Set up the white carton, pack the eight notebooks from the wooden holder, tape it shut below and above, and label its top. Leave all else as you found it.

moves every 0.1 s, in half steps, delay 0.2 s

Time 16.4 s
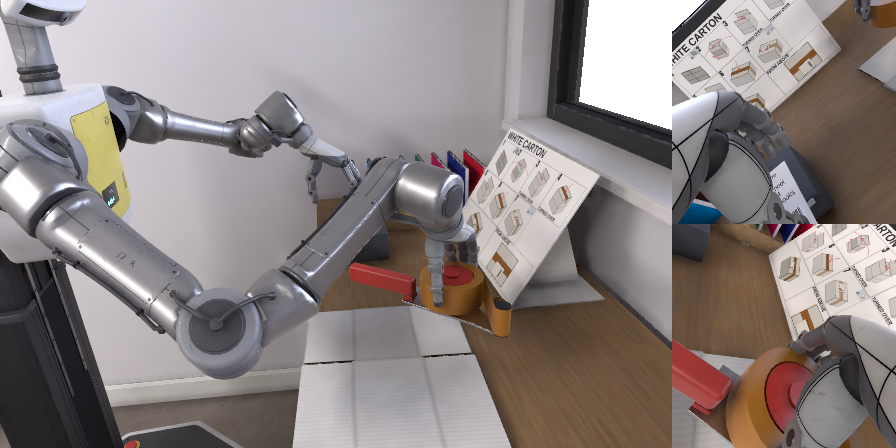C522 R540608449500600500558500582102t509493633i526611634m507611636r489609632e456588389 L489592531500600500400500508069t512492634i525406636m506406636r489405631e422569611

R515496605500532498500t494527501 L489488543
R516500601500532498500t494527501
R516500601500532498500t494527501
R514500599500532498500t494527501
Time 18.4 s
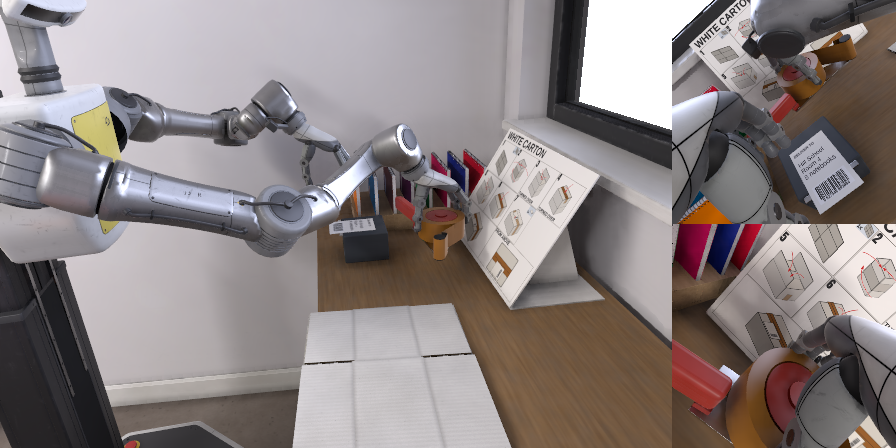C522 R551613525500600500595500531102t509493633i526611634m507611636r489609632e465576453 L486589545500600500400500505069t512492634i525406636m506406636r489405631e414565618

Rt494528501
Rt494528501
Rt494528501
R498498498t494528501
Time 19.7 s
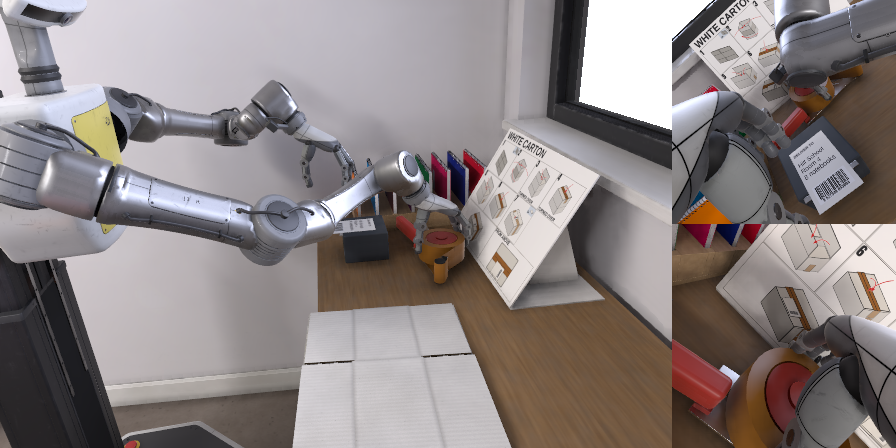C522 R551628524500600500595500531102t509493633i526611634m507611636r489609632e462581455 L486589545500600500400500505069t512492634i525406636m506406636r489405631e414565618

Rt494528501
R498500498t495521502i498482504m500487501r501494501
R498498498t498507501i499494502m500496501r500498500
Rt500501500i500499500m500501500r500501500
R498496496t500501500i500499500
R498494496t500499500i500499501r500501500
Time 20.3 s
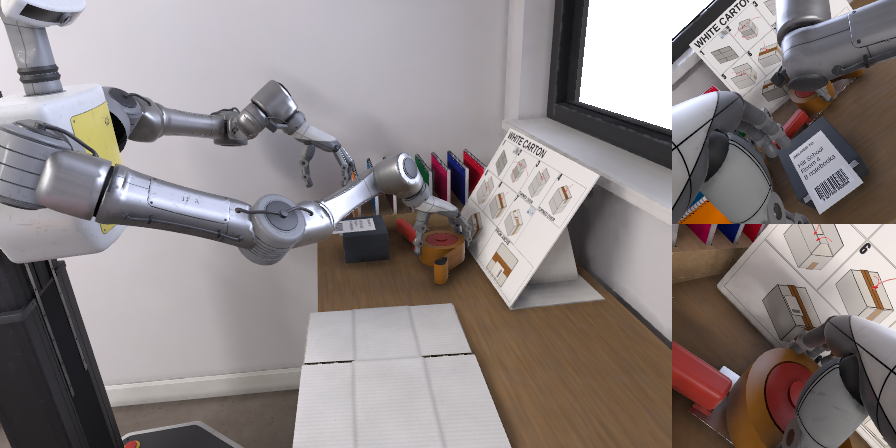C522 R551628525500600500595500531104t509492633i526614634m507613636r489610631e462581455 L486589545500600500400500505069t512492634i525406636m506406636r489405631e414565618

Ri499500501m500500499
R496492498t500498500i499500500m500503498r500503500
Rt499495499i499501499m500507497r500507498
R498494496t499492497i499505497m500510495r500510495
R498494496t499490494i499511493m499510494r500509494
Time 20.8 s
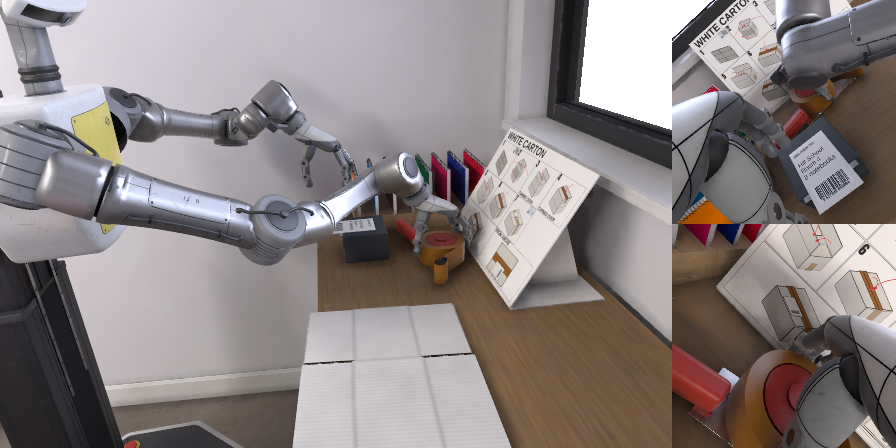C522 R551627525500600500595500531104t508487632i526616634m507615634r489613631e462581455 L486589545500600500400500505069t512492634i525406636m506406636r489405631e414565618

R498490496t499492494i499513492m499506496r500506496
R496468498t500498498i500506495m500501499
R496444498t500502501i500498500
R496426496t500503500m500497501
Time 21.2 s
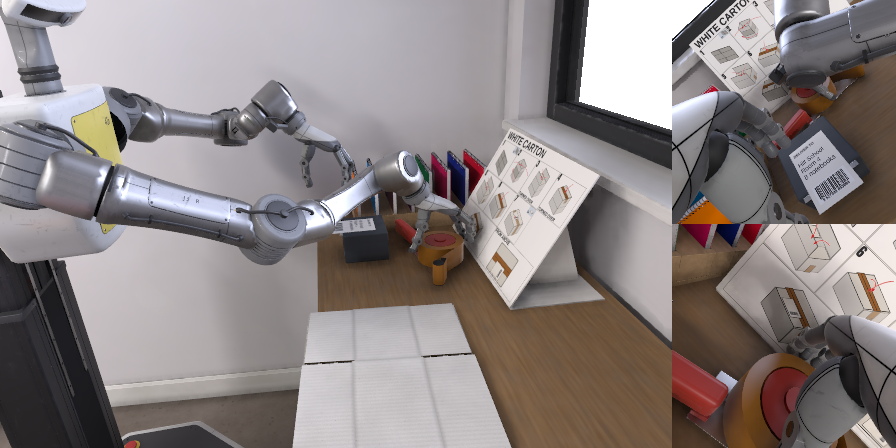C522 R551626524500600500595500531104t507475625i525626627m506625628r489623625e463580455 L486589545500600500400500505069t512492634i525406636m506406636r489405631e414565618

R493422488t500503500i500497502m500498501
R486432475e516486473
R477446459
R468458442e510512439
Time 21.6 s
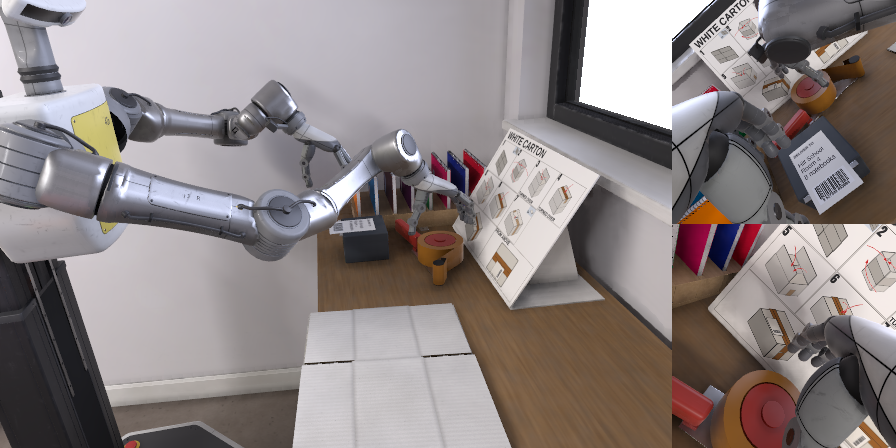C522 R550611523501600500595499531104t508480627i525623629m507623629r489623625e466578450 L486589545500600500400500505069t512492634i525406636m506406636r489405631e414565618

R466468436e512510427
R475482455e511500449
hold
hold
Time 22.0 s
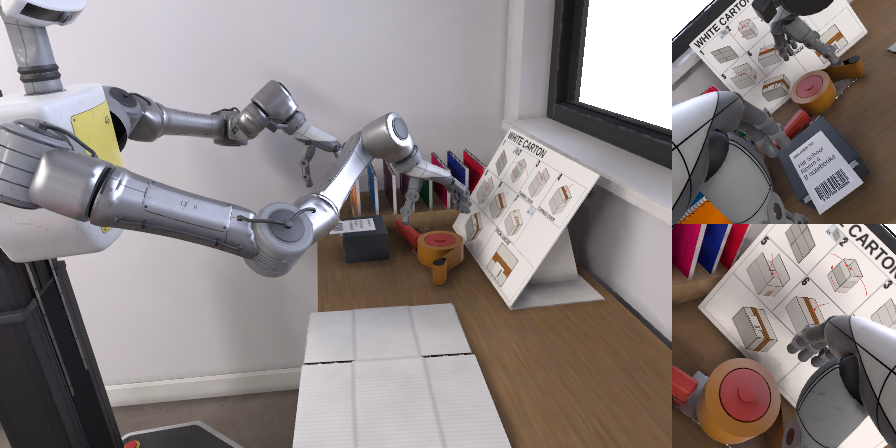C522 R544603512501600500595499531104t508480627i525622629m507622629r489623625e467580437 L486589545500600500400500505069t512492634i525406636m506406636r489405631e414565618

hold
hold
L498498496
R498498494
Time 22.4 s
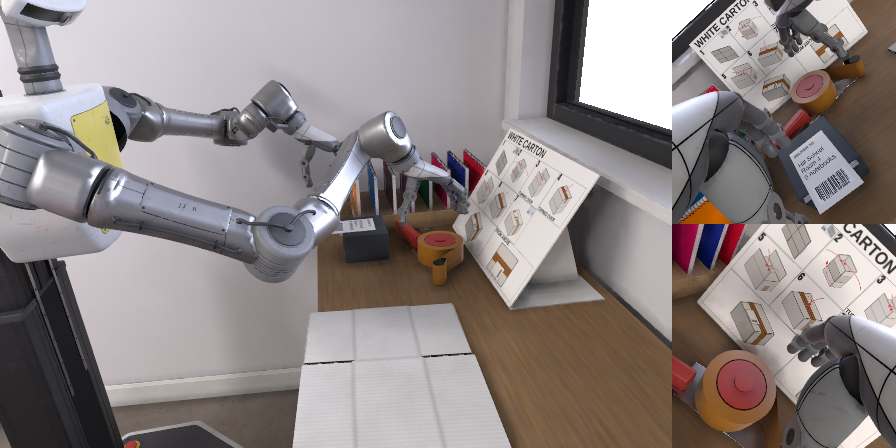C522 R544603512500600500595500531104t508480627i525622629m507622629r489623625e468580437 L486589545500600500400500505069t512492634i525406636m506406636r489405631e414565618

R500500494
hold
R498498496
hold
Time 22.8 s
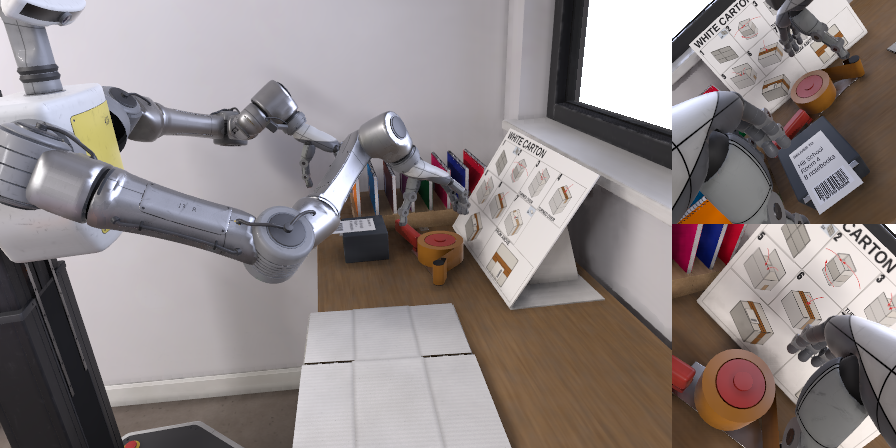C522 R544603511500600500595500531104t508480627i525622629m507622629r489623625e468580436 L486589545500600500400500505069t512492634i525406636m506406636r489405631e414565618

hold
R498498498i500499500
Rt500502502i500497502m500499501r500499501
Rt501505504i500494504m500495503r500497502
Rt501509505i500492505m500492505r500493504
Ri500493504m500492505r500492505
